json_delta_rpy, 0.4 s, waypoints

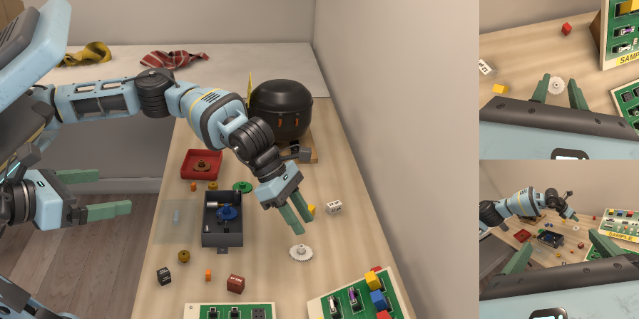R 444 -110 280, 66 69 -29, 73 -69 3, 110. L 764 90 86, 55 -22 -81, -36 -93 0, 35. Base. Camera 761 -724 742, -13 84 -53, 99 15 -1

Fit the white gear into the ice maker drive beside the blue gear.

{"right": {"position": {"x": -0.2, "y": 0.2, "z": 0.1}}, "left": {"position": {"x": 3.6, "y": -1.5, "z": -11.6}, "rotation": {"roll": -0.2, "pitch": -0.4, "yaw": -0.3}}, "base": {"forward": 0.1, "left": 0.2, "turn_left": 0.0}}
